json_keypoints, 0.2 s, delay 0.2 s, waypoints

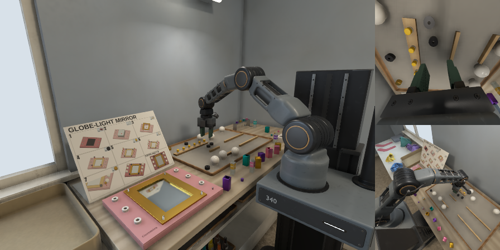R -77 -552 97, 1 1 -100, -27 96 1, 40. Base. Camera 766 179 450, -66 -70 -25, -72 69 -3
{"arm": {"points": [-78.0, -553.6, 217.1, -68.5, -581.5, 96.9, -84.6, -523.3, 97.3]}, "base": [0.0, 0.0, 0.000]}

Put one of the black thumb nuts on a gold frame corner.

{"arm": {"points": [-104.4, -563.2, 188.6, -95.3, -591.6, 68.5, -111.5, -533.4, 68.7]}, "base": [0.0, 0.0, 0.001]}
